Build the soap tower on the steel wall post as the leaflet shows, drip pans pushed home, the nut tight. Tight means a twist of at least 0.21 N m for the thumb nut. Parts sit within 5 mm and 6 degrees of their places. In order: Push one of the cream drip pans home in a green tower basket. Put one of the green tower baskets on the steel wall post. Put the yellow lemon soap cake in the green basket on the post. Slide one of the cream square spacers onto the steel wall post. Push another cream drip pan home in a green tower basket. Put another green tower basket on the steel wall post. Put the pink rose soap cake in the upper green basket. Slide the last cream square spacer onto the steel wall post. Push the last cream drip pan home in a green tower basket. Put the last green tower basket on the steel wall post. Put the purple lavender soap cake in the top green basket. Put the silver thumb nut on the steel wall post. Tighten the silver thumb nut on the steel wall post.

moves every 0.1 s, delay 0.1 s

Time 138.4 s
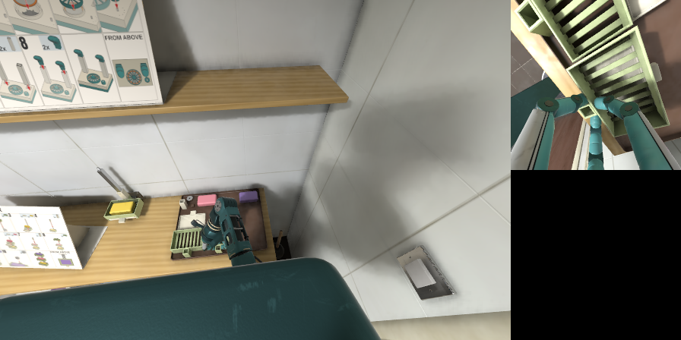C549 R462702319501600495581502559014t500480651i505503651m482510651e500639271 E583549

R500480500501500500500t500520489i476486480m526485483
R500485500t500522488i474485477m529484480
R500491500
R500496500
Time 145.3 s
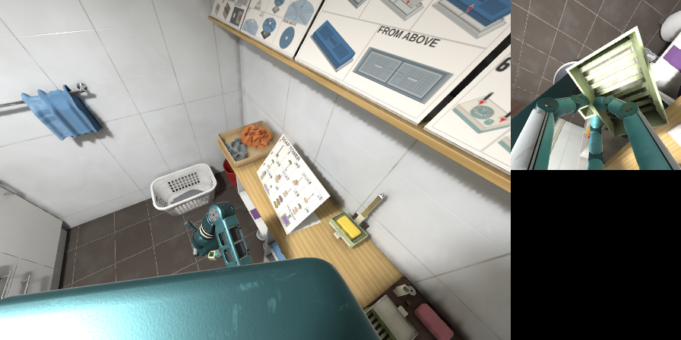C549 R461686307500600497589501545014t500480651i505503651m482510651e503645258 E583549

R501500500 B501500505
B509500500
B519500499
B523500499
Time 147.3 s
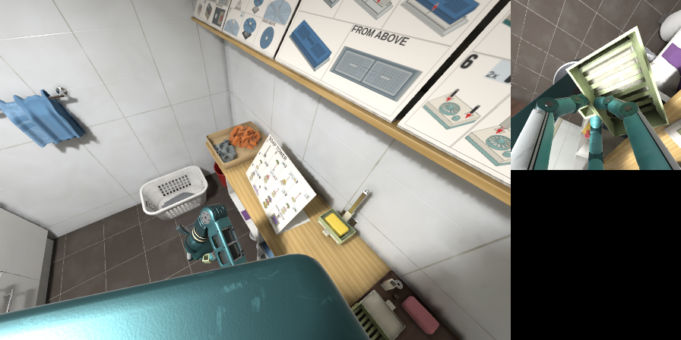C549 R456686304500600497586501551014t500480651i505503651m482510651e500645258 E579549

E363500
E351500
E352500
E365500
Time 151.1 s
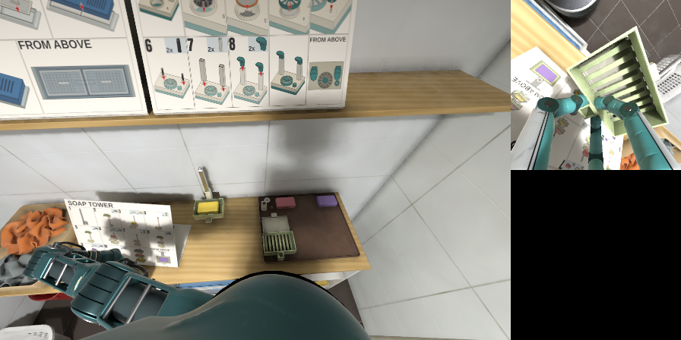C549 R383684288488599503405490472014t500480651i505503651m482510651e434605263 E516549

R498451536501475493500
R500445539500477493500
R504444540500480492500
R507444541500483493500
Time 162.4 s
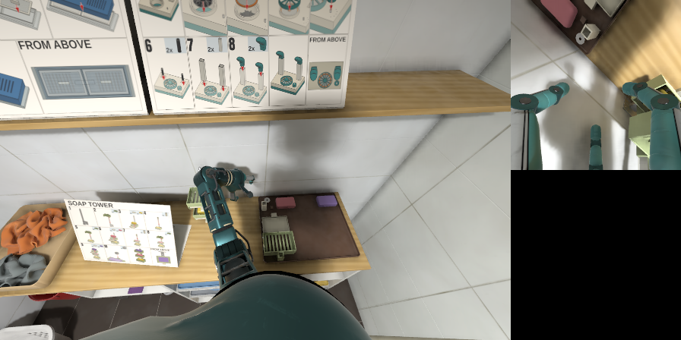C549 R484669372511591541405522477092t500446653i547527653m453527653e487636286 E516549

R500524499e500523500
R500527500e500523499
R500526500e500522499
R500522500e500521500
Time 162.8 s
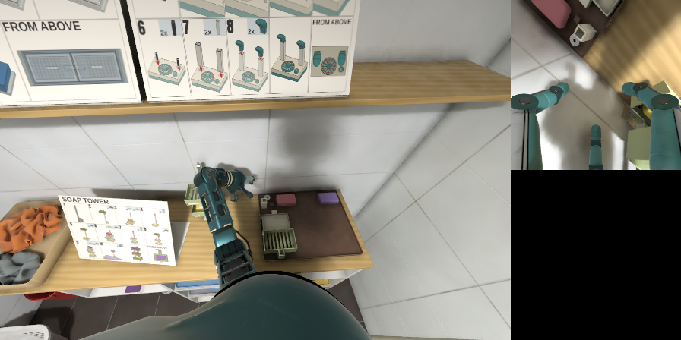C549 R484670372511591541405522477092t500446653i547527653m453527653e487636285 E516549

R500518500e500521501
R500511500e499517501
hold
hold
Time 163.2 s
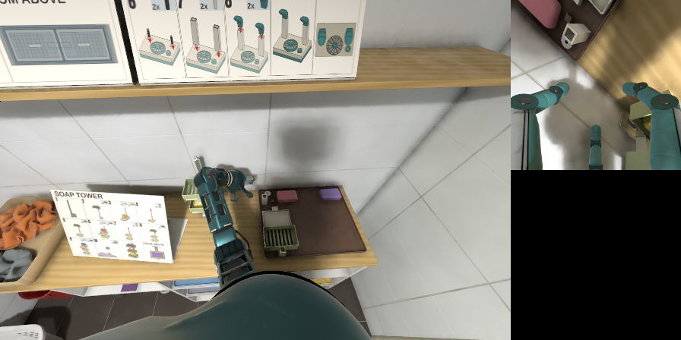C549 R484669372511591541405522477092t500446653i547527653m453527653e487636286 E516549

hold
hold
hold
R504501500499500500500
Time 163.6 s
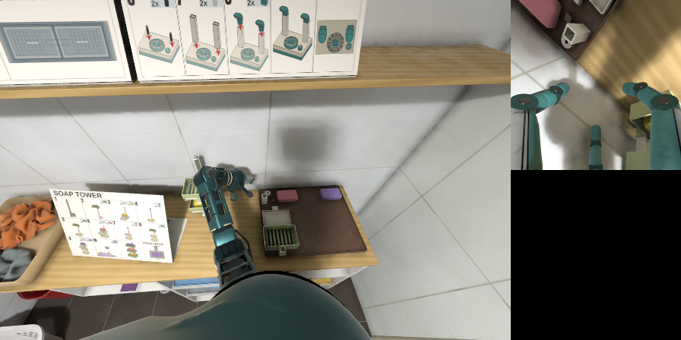C549 R484668372511591541405522477092t500446653i547527653m453527653e487636286 E516549

R508501499498499499500
R517501498496497499500
R527502498494496498500
R540503498491494498500
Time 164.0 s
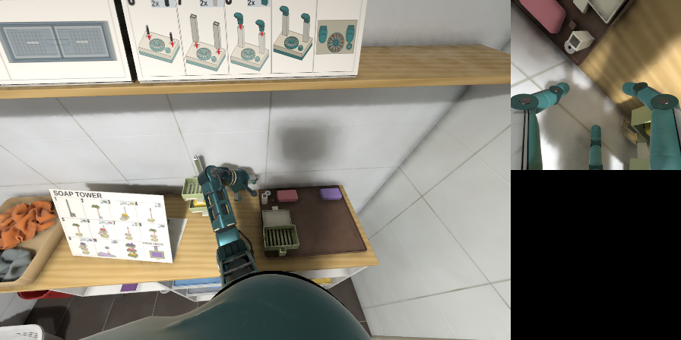C549 R489669371511592537406522473092t500446653i547527653m453527653e488636286 E516549

R550504498488493498500
R559505499487492498500
R564505502487491499500
R565507506487491500500
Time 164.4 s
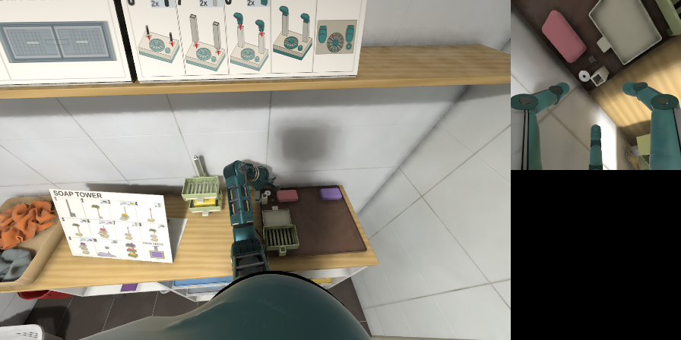C549 R508671371511597524410520462092t500446653i547527653m453527653e497637288 E516549

R563508510488491502500
R555511515489493504500
R545514519491495505500
R530516519494496504500
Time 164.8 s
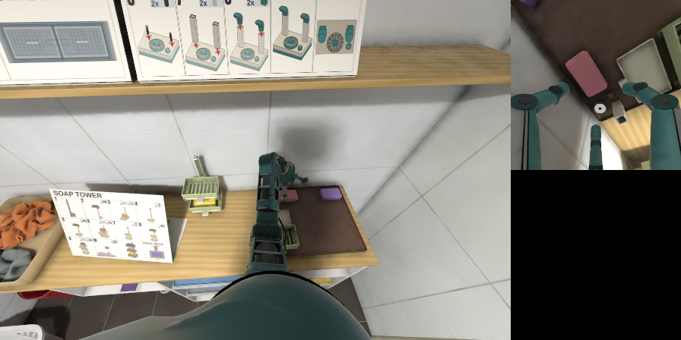C549 R536675375504600505415506447092t500446653i547527653m453527653e510630296 E516549

R517517515496498503500
R506514508498499502500
R500510503
R499505500
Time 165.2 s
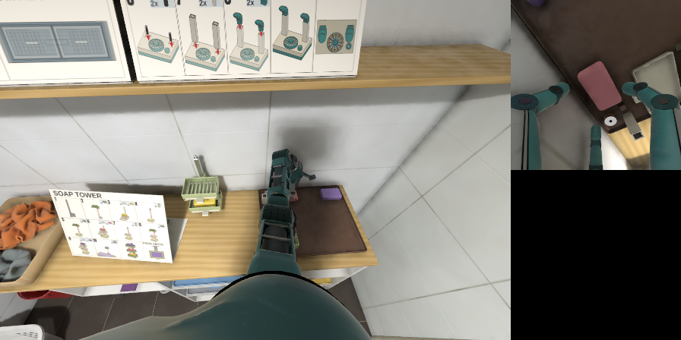C549 R542682380500600499417499444092t500446653i547527653m453527653e517620305 E516549

hold
hold
R500504500
R500508500
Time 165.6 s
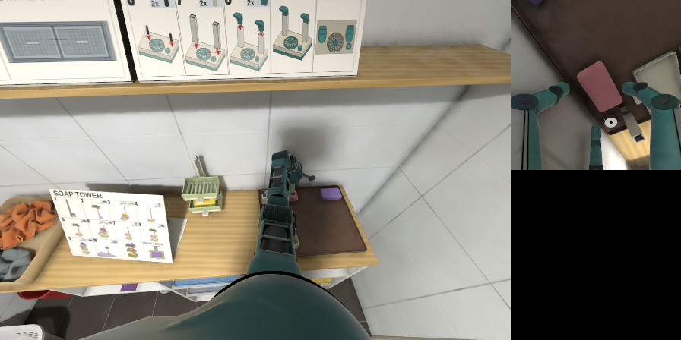C549 R542682380500600499417500444092t500446653i547527653m453527653e517620306 E516549

R500512499
R501515499
R501517499
R501515500
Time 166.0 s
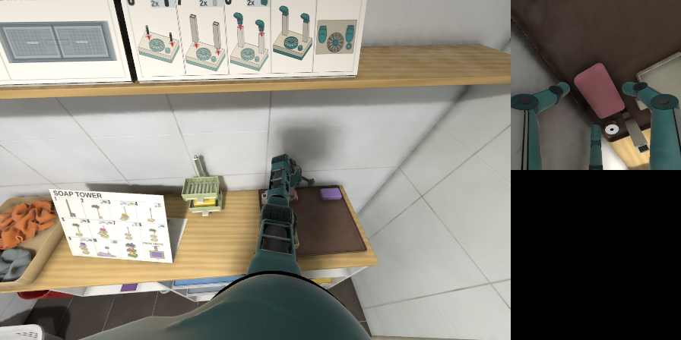C549 R543688380500600499417499444092t500446653i547527653m453527653e517620306 E516549

R500512500
R500508499
hold
hold
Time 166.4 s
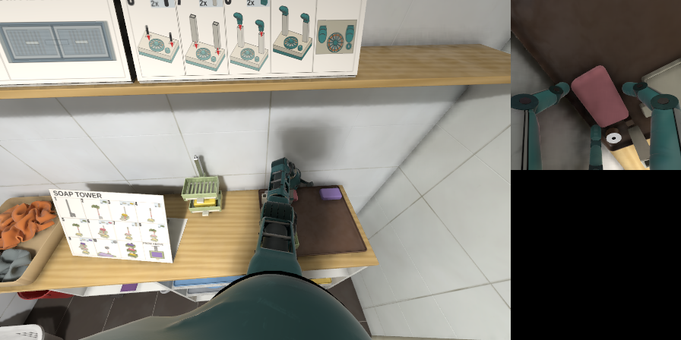C549 R543693379500600499417500444092t500446653i547527653m453527653e517619307 E516549

R500500500t500502500i498499500m502499500
Rt500505500i496498500m504498500
hold
Rt500505500i496498500m504498500
Rt500505500i496498500m504498500
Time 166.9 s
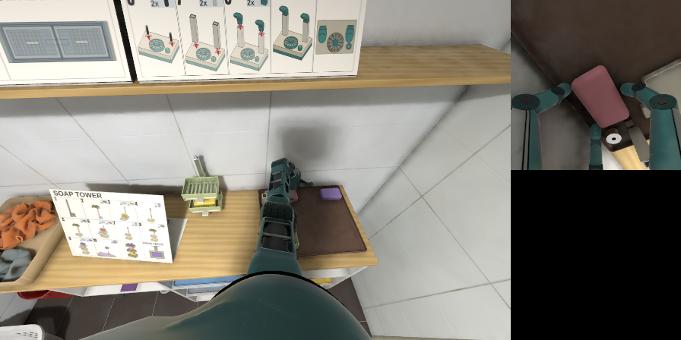C549 R543693379500600499417500444085t500449653i544526653m455526653e517619307 E516549

Rt500505500i496497500m504498500
Rt500501500i496497500m504497500
Ri500500499m504497500
Rm505497500
hold
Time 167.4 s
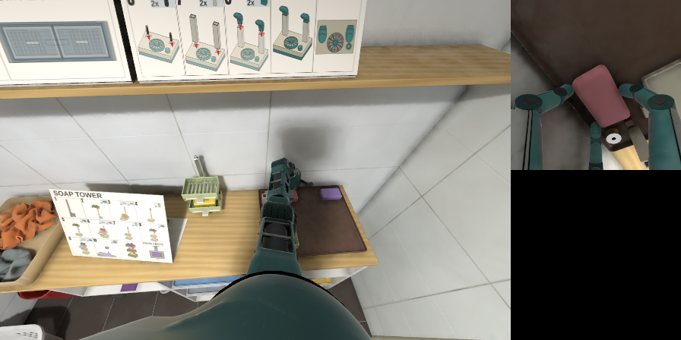C549 R543693379500600499417500444079t500453653i542524653m459524653e517619307 E516549

Rm505497500
Rt500503499i496498500m504498499
Rt500509498i489494498m510494497
Rt500514497i482490497m516491495
R500499500t500513497i481489496m516491495
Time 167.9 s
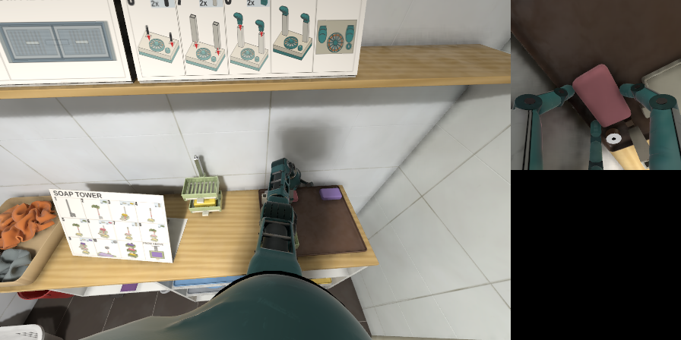C549 R543693379500600499417500444074t500455652i543525652m463521652e517619307 E516549

R500497500t500510498
R500494500
R500488500
R500483500
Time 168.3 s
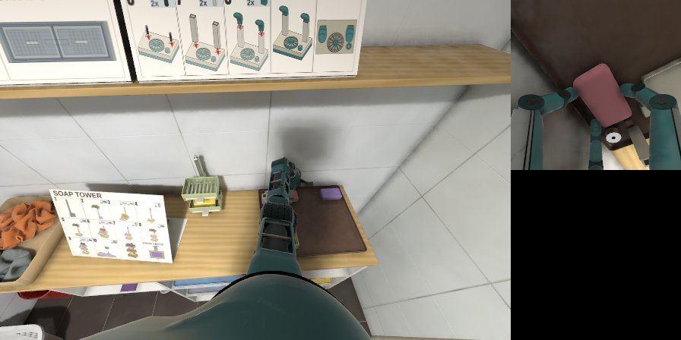C549 R543692379500600499417500444068t500461651i543525652m467519651e517619306 E516549

R500478500m512493497
R500476500
R500480500
R500488500
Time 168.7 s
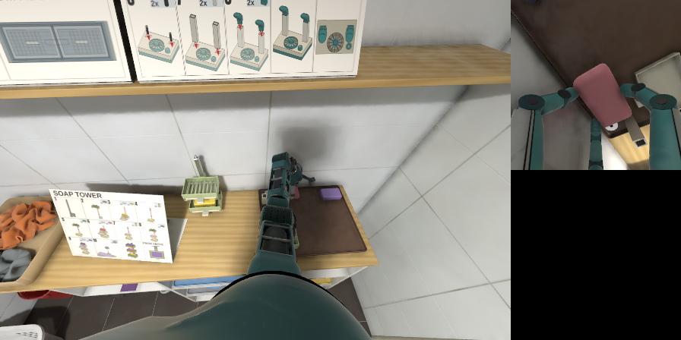C549 R543685380500600500417500444068t500461651i543525652m467519651e517621305 E516549

R500494500
hold
hold
hold
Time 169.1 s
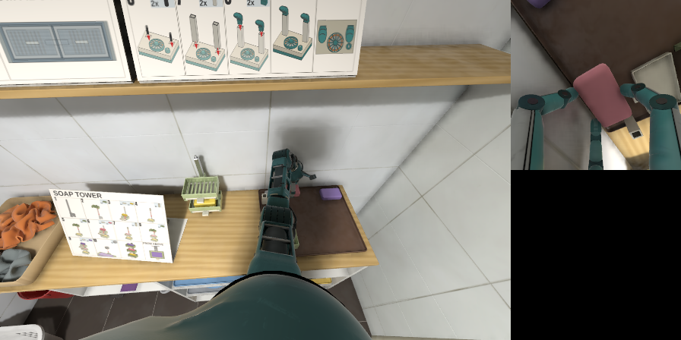C549 R543680380500600500417500444068t500461651i543525652m467519651e517621305 E516549

R498498498
R494495495
R487491491499501500500
R480485487
R471478483498499500500
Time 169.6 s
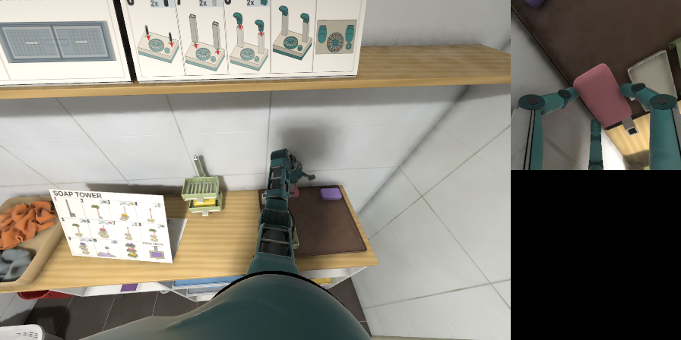C549 R541679378500600499417500445068t500461651i543525652m467519651e515623303 E516549

R462472480498497500500
R454467482498494500500
R448464484498491500500
R444463488499488500500
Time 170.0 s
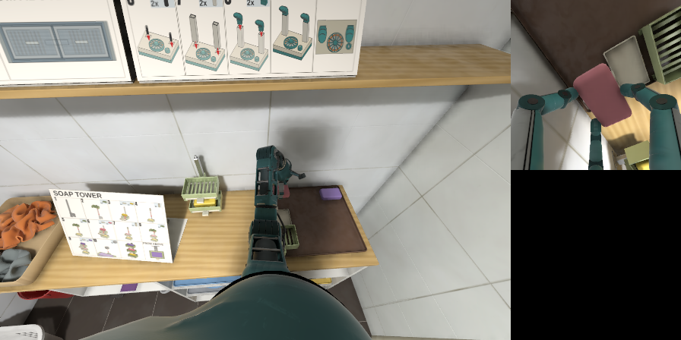C549 R525667370500600498419499442068t500461651i543525652m467519651e508629298 E516549

R443463490499487500500
R442464492499486500500
R441465493499485500500
R439467493500486499500
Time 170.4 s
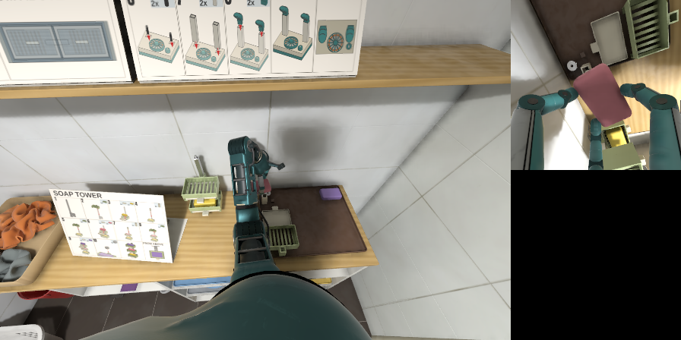C549 R501652366502600498431499428068t500461651i543525652m467519651e497628298 E516549

R438470493501488499500
R436476493503492500500
R437483494504498501500
R441491495505507501500
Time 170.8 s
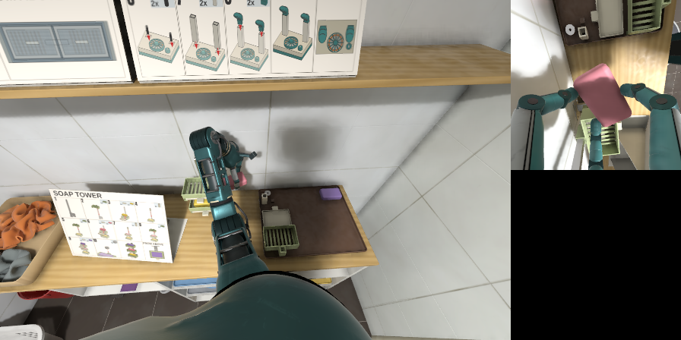C549 R479641363503600499443501418068t500461651i543525652m467519651e483623300 E516549

R448498496506515502500
R456503497507521504500
R463503499507523505500
R468503500505519504500
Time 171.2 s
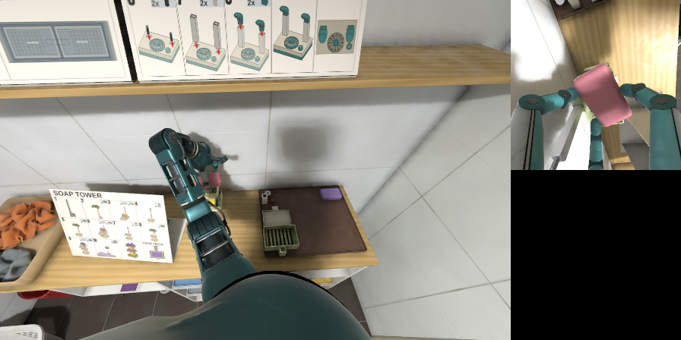C549 R453638361501600509429507429068t500461651i543525652m467519651e470618297 E516549

R474502501504512502500
R482502501502506501500
R489501501
R495499501
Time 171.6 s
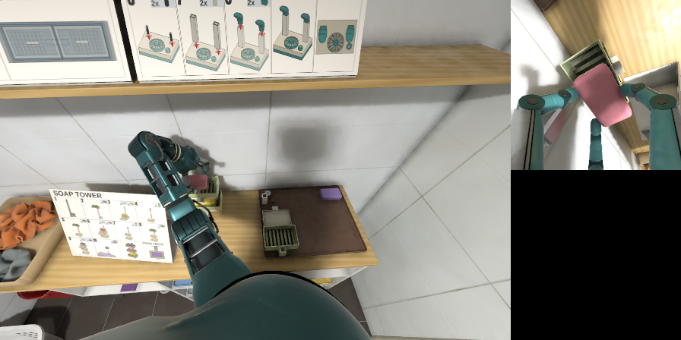C549 R442640362500599514416508446068t500461651i543525652m467519651e463614297 E516549

hold
hold
R500500499
hold
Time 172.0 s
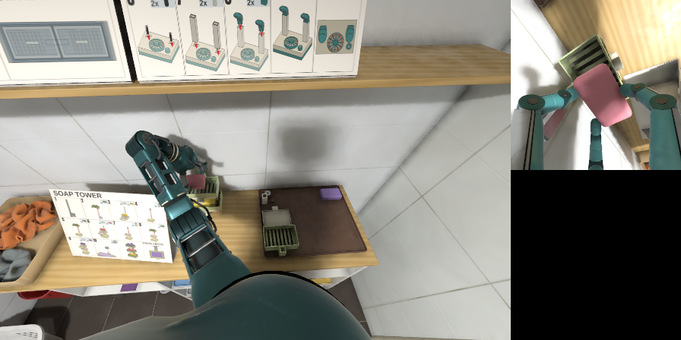C549 R440640362500599514416508446068t500461651i543525652m467519651e462613297 E516549

hold
R503501501
R505503502
R509507503
R512510505
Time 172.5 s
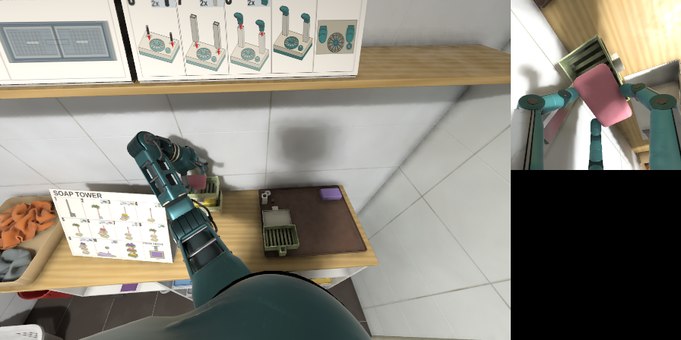C549 R441641362500599514416508446068t500461651i543525652m467519651e463613297 E516549

R512511505
R508511503
R504510501
R501509500
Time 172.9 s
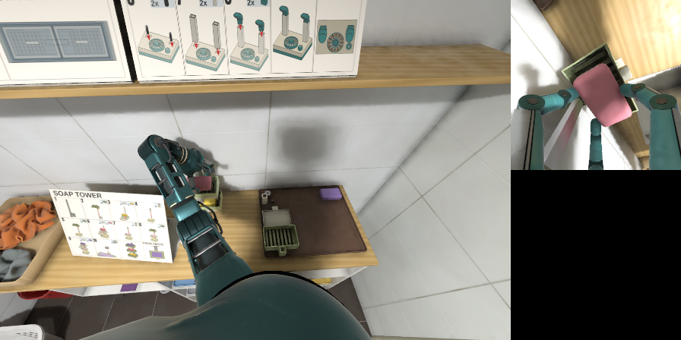C549 R445645364500599514416507446068t500461651i543525652m467519651e466616297 E516549

R500507499
R500505499
hold
R501501500500501500500
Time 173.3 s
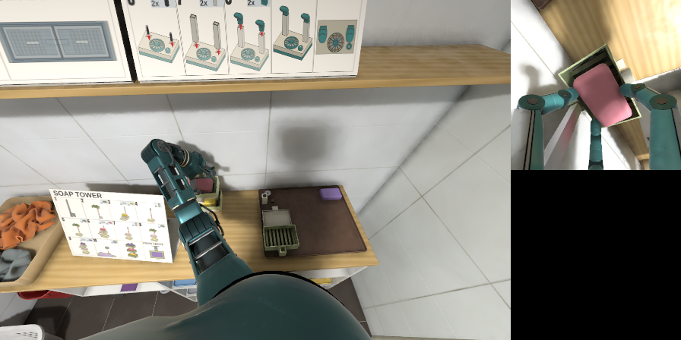C549 R445648364500599514416508446068t500461651i543525652m467519651e466617296 E516549

hold
hold
R500502500
Rt500502500i486492498m506497499
Rt500493501i495497500m495503501
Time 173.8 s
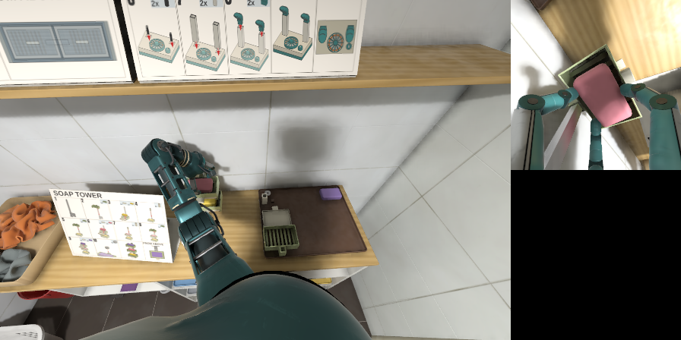C549 R445649364500599514416508446068t500461651i543525652m467519651e466617297 E516549

R500501499t500487501i501501500m488507501
Rt500487501i502501501m487507501
Rt500490500i503502500m489507500
Rt500496500m495503499
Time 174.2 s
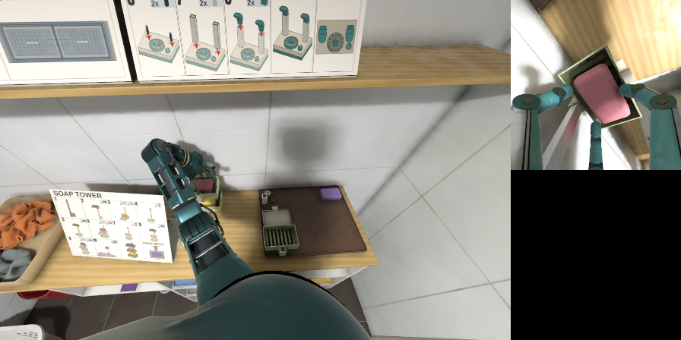C549 R445649364500599514416507446082t500450652i543525652m458524653e466617296 E516549

Rt500499500i505503500m499500500
Rt500502500
R500498499i506503500
R501495498501499500500t500503500i499500501m502499500
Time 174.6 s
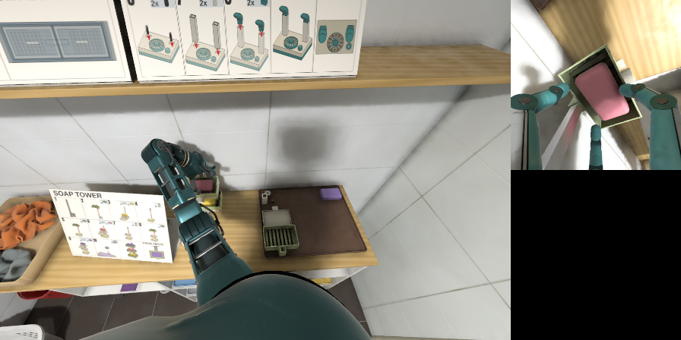C549 R445649364500599514416508446088t500447652i543525652m454527653e466617296 E516549

R503487496501497500500t500507500i493496501m507496500
R508481493502495500500t500512500i490494500m510494500
R521481492504491499500t500512500i490494500m510494500
R535486490506488499500t500512500i489494500m511494500
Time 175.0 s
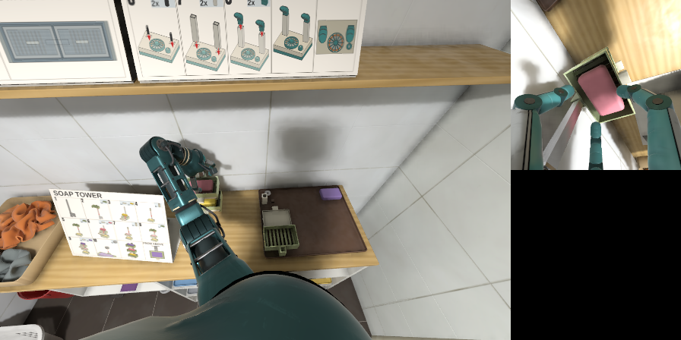C549 R448643362499599517419509442071t500456652i537522653m461523653e467619295 E516549

R549495493507491499500t500512500i489494500m511494500
R558504498508496500500t500512500i489494500m511494500
R562514503509502501500t500505500i495497500m506496500
R561521506509505501500t500505500i496498500m505497500
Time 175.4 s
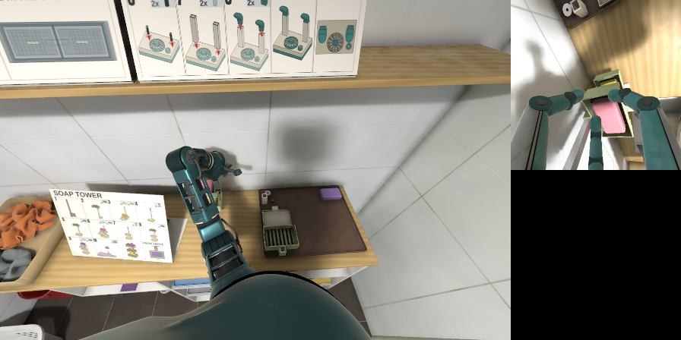C549 R469642360497596527426516435043t500471652i525515653m473516653e479630290 E516549

R559528507509507501500i497498499m503498499
R557533507508507501500t500507498i491495497m508495497
R554537507508506501500t500502499i497498499m503498499
R550539507508505502500t500499501i501501501m500500501
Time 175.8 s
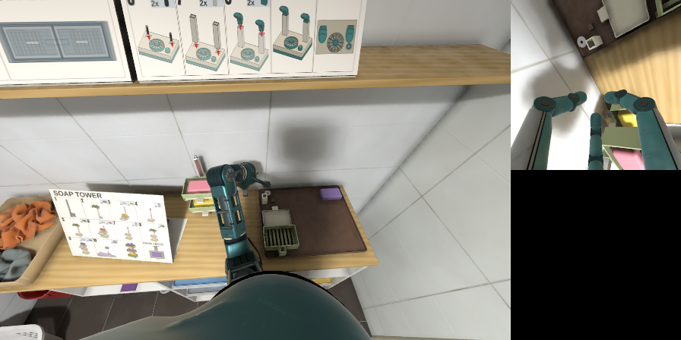C549 R494654364498592539420522445030t500476652i519511651m479512651e494640280 E516549

R543541505508503502500t500497501
R536541504508502502500
R525536502506501501500
R514529501504500501500
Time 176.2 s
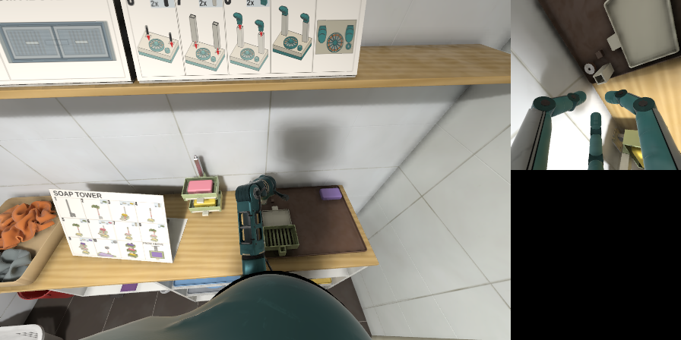C549 R511671366497587549417525451034t500474652i522513653m478513653e503646268 E516549

R506520501
R502512500
R500506500
hold
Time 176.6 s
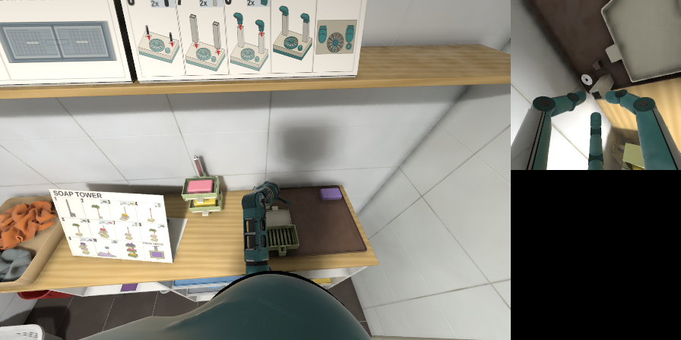C549 R514678366496586550417525451034t500474652i522513653m478513653e505648264 E516549

hold
hold
R500502500
R500505501500501500500
R500510501
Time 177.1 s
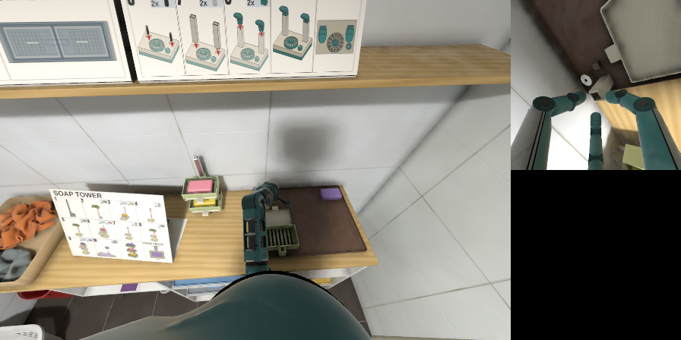C549 R514679366497586551417526451034t500474652i522513653m478513653e505648264 E516549

R500514501
R500515500
R500514500
R501510500
